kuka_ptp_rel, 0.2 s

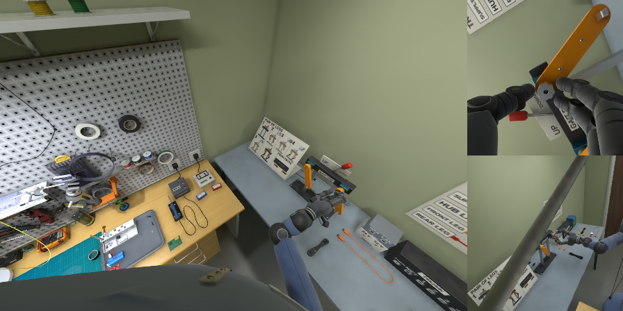R joints -7 11 -32 118 76 -13 -162, 648 -325 277, 76 -65 -5, 31 43 -85, 30, tips 0 -27 177, 15 26 178, -15 25 178. Torso joints 903. Base. Camera 129 21 959, 65 22 -73, 32 -95 0

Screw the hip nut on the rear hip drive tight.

GRIP(20.9)
SET_thumb({thumb_x 0.0, thumb_y 4.2, thumb_z 0.0})
SET_index({index_x 0.0, index_y -4.1, index_z 0.1})
SET_middle({middle_x 0.0, middle_y -3.7, middle_z 0.1})
